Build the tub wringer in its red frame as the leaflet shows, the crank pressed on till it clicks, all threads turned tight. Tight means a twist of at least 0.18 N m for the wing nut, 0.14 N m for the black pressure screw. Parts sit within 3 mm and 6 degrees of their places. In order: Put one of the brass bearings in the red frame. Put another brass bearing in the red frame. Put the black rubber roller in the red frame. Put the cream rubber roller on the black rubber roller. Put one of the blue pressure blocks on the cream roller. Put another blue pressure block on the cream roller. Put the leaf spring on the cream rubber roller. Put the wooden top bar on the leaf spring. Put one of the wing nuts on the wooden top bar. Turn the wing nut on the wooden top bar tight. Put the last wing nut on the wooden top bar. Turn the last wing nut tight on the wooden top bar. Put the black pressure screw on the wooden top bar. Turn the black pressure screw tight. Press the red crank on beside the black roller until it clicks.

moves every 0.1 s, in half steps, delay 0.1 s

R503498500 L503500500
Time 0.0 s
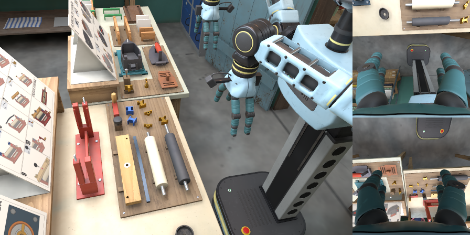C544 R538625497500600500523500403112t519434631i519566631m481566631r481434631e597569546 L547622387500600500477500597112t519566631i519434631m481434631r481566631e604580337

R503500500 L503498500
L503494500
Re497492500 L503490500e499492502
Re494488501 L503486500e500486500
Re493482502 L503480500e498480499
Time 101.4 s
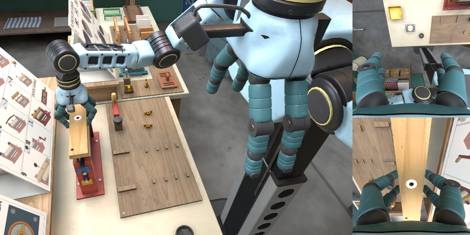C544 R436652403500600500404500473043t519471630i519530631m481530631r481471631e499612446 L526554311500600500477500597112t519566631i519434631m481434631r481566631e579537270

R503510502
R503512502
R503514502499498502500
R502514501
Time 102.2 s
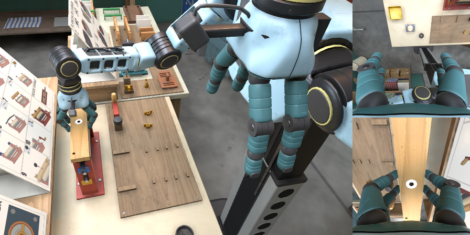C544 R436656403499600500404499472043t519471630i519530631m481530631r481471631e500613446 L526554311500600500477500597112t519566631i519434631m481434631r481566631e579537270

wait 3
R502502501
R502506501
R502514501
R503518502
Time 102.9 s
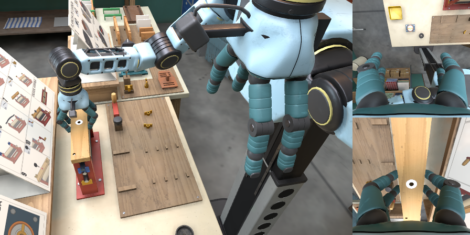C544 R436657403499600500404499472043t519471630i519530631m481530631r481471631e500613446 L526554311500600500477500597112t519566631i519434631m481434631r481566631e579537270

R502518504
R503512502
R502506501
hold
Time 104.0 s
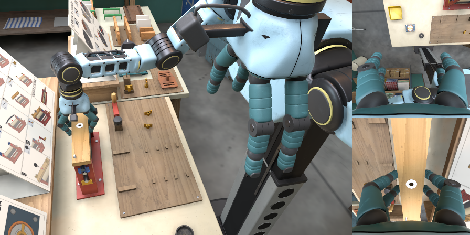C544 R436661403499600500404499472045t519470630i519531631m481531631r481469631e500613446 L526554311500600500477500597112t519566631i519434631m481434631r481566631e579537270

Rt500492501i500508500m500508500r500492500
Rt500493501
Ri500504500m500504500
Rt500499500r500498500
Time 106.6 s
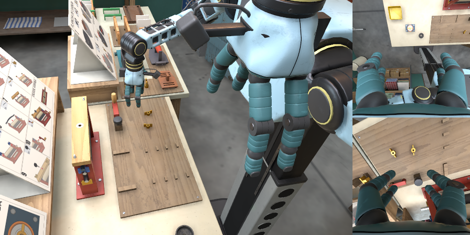C544 R476670456499600500502500400062t519461631i519539631m481539631r481461631e534601504 L526554312500600500477500597112t519566631i519434631m481434631r481566631e579537270

R546582569501438498500
R533576546500450500500
R519560524500468500500
R510542510
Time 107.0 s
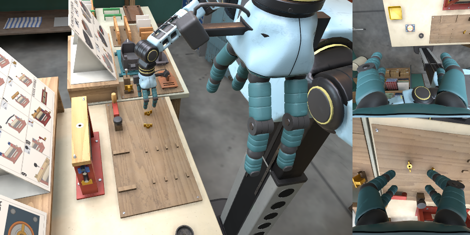C544 R485686469500600500543500410062t519461631i519539631m481539631r481461631e538594509 L526554312500600500477500597112t519566631i519434631m481434631r481566631e579536270

R503522502
R502510501
hold
hold
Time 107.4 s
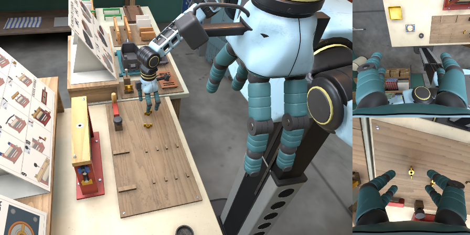C544 R485690470500600500547500412062t519461631i519539631m481539631r481461631e538596508 L526554312500600500477500597112t519566631i519434631m481434631r481566631e579536270

hold
R501500498t500506500i500494500m500494500r500506500
R501504498t500512500i500488500m500488500r500512500
R503506500500498500500t500512500i500488500m500488500r500512500
R503510500t500512500i500488500m500488500r500512500
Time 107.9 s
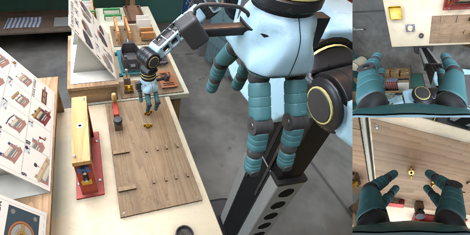C544 R485691470500600500547500412044t519471631i519531631m481531631r481469631e539596508 L526554312500600500477500597112t519566631i519434631m481434631r481566631e579536270

R502510501t500511500i500488500m500488500r500512500
R500512500t500504499i500493498m500492498r500507498
R500512500t500516494i500474490m500474490r500525490
R501512498500498500500t500504499i500493498m500493498r500507498
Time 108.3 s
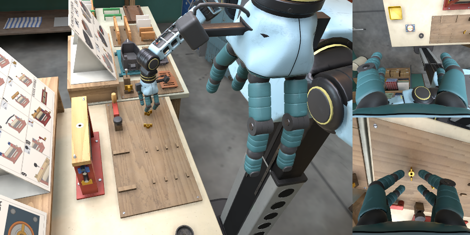C544 R485693470500600500547500412025t519479631i519521630m481521631r481479630e539597507 L526554312500600500477500597112t519566631i519434631m481434631r481566631e579536270

R503510500t500517494i500476490m500476490r500524490
R503510500t500495504i500508505m500509505r500492505
R503512500t500495503
R501512498t500491504m500512505
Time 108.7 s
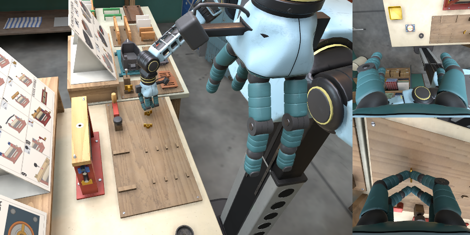C544 R485695470500600500548500412008t519486630i519511629m481511629r481488629e539599506 L526554311500600500477500597112t519566631i519434631m481434631r481566631e579536270

R501512498502498501500
R502514501
R502518501
R503522500i500501500
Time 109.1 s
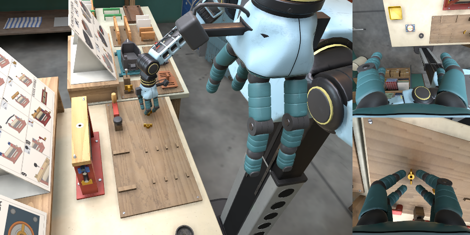C544 R485698470500600501549500413019t519482631i519517631m481518631r481483631e539601505 L526554311500600500477500597112t519566631i519434631m481434631r481566631e579536270

R503522500
R502518501
R502510501
hold
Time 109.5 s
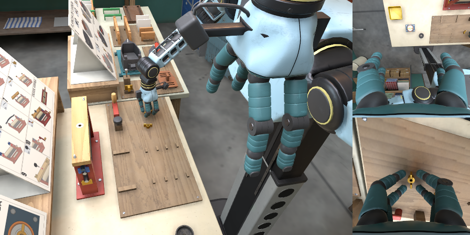C544 R485701470500600501549500413020t519482631i519518631m481518631r481482631e539603503 L526554311500600500477500597112t519566631i519434631m481434631r481566631e579536270

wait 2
Rt500505500i500494500m500495500r500506500
hold
R502500501t500505500m500495500
Rt500505500i500494500m500495500r500506500
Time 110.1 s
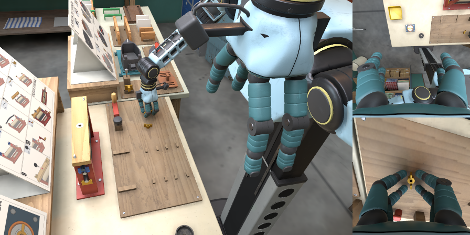C544 R485702470500600501549501413013t519485631i519515631m481515631r481486631e539604503 L526554311500600500477500597112t519566631i519434631m481434631r481566631e579536270

Rt500505500i500494500m500495500r500506500
Rt500505500i500494500m500495500r500506500
Rt500505500i500494500m500495500r500506500
Rt500503499i500496498m500496498r500504498
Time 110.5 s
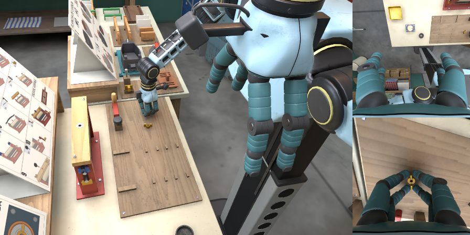C544 R485702470500600501549501413003t519490631i519509632m481510631r481491632e539604503 L526554311500600500477500597112t519566631i519434631m481434631r481566631e579536270

Rt500507496i500489494m500489495r500511494
Rt500511494i500482490m500482491r500518490
R501494498t500513493i500480488m500481489r500519489
R503486500t500512494i500481490m500481490
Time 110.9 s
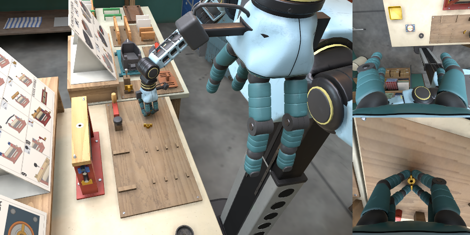C544 R485702470500600501549501413000t519492631i519508631m481509631r481493631e539604503 L526554311500600500477500597112t519566631i519434631m481434631r481566631e579536270

R501472498500496500500r500518490
R501456496500492500500
R493438485500482500500
R488424469498470499500
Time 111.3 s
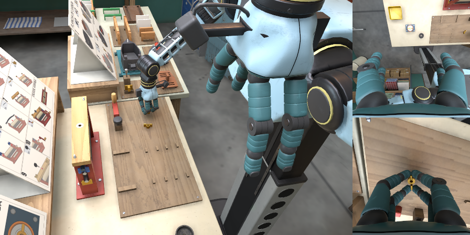C544 R485698470500600501551501414000t519492630i519507631m481509631r481493631e538601505 L526554312500600500477500597112t519566631i519434631m481434631r481566631e579536270

R478416446498458499500
R470412423498448499500e469502492
R463412406500442500500
R458414395500438500500
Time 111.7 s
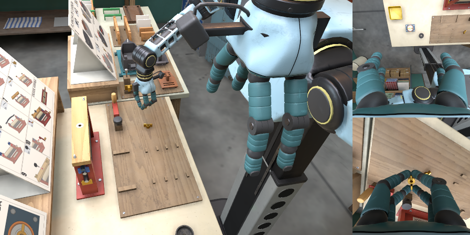C544 R481684462500600500568500427000t519492630i519507631m481509631r481493631e534597507 L526554312500600500477500597112t519566631i519434631m481434631r481566631e579536270

R453420388500438500500
R453424386500436500500
R452428383498438499500
R451432382498438499500
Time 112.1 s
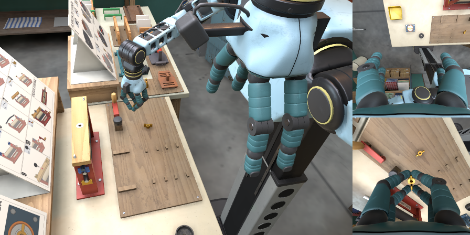C544 R472668440500600501592500462000t519492630i519507631m481509631r481493631e521606495 L526554311500600500477500597112t519566631i519434631m481434631r481566631e579536270

R449436380498438499500
R450438379499438502500
R450440379499438502500
R448442378499438502500
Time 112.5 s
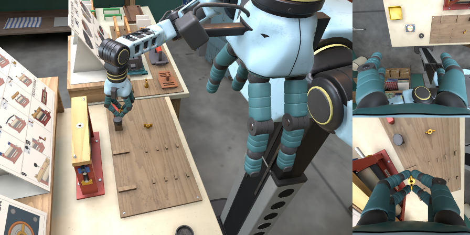C544 R464658422501600500600499494000t519492630i519507631m481509631r481493631e509609483 L526554311500600500477500597112t519566631i519434631m481434631r481566631e579536270

R448446378499438502500
R447450376499438502500
R448454375499438502500e433452386
R447460376497438500500e442442383
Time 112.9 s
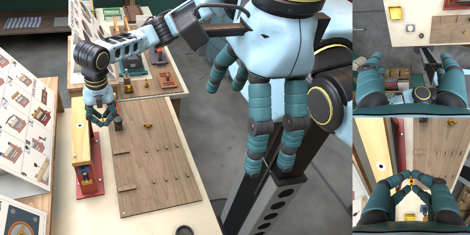C544 R453648397501600501593499536000t519492630i519507631m481509631r481493631e492604458 L526554311500600500477500597112t519566631i519434631m481434631r481566631e579536270

R448470385496444502500e457442386
R453484398496450502500
R464502424498460503500
R476520452498472503500
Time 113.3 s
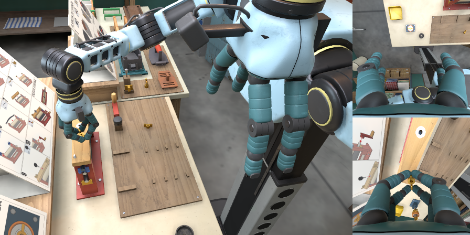C544 R445644379501600501578499563000t519492630i519507631m481509631r481493631e487596442 L526554311500600500477500597112t519566631i519434631m481434631r481566631e579536270

R487530478498484503500
R493532492
R500524500
R500514503
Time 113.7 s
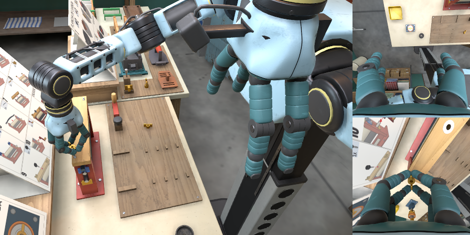C544 R441648372500600500569499573000t519492630i519507631m481509631r481493631e487593434 L526554311500600500477500597112t519566631i519434631m481434631r481566631e579536270

hold
hold
hold
hold
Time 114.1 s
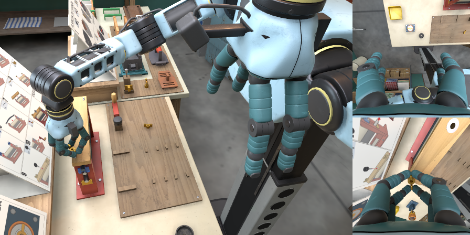C544 R441649372500600500569500572000t519492630i519507631m481509631r481493631e487594434 L526554311500600500477500597112t519566631i519434631m481434631r481566631e579537270

hold
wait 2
R504500505
hold
hold
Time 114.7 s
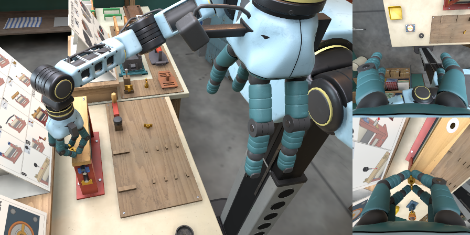C544 R441650372500600500569500572000t519492630i519507631m481509631r481493631e487594434 L526554311500600500477500597112t519566631i519434631m481434631r481566631e579537270

hold
R500504503
R499508504
R499514504
R502518504
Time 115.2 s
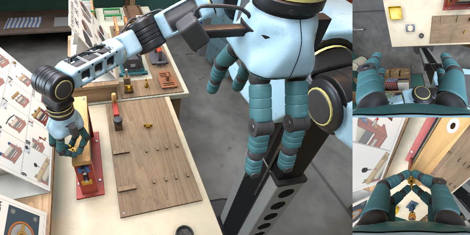C544 R441650373500600500569500572000t519492630i519507631m481509631r481493631e487594434 L526554311500600500477500597112t519566631i519434631m481434631r481566631e579537270

R502518504
R502514504500500500500
hold
hold
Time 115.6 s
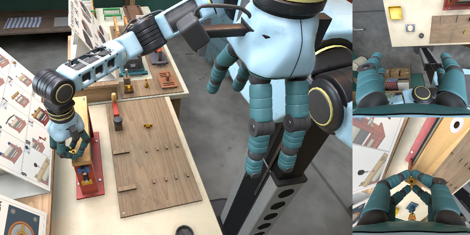C544 R441653373500600500569500572000t519492630i519507631m481509631r481493631e488595434 L527554311500600500477500597112t519566631i519434631m481434631r481566631e579536270

hold
R500504503
R502500501
hold
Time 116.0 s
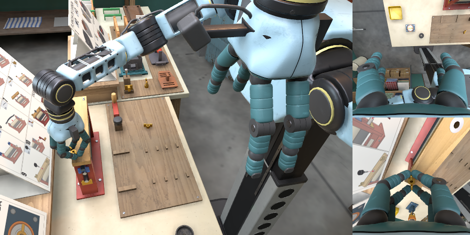C544 R441653373500600500569500572000t519492630i519507631m481509631r481493630e488594433 L527554311500600500477500597112t519566631i519434631m481434631r481566631e579536270

R503502500
R502508501501500498500
R502514501
R502514501
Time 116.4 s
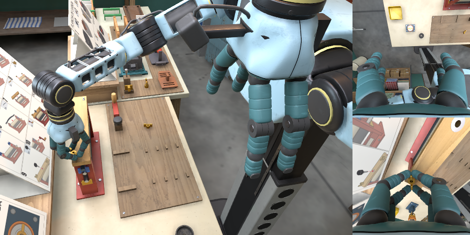C544 R441654372501600500569499572000t519492630i519507631m481509631r481493630e488595432 L526554311500600500477500597112t519566631i519434631m481434631r481566631e579536270

R502512501
hold
R500512503
hold
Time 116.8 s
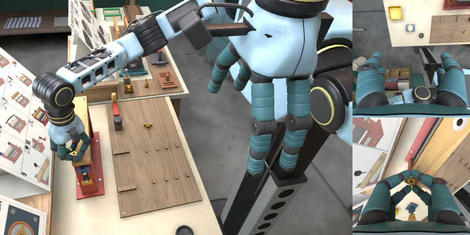C544 R441654372500600501569499572000t519492630i519507631m481509631r481493630e488594432 L527554311500600500477500597112t519566631i519434631m481434631r481566631e579536270

Rt500510496i500481490m500481490r500517491
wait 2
R500512503498512499500
R500512503498526499500
R500512503500552500500
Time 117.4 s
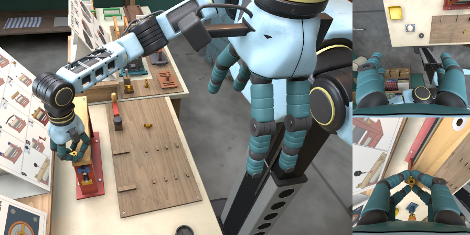C544 R441654372501600500571499570000t519492630i519507631m481509631r481493630e488594432 L527554311500600500477500597112t519566631i519434631m481434631r481566631e579536270

R500512503500578500500i500482491m500482491r500516492
R500512503500606500500
R500512503500626500500
R500512503500636500500
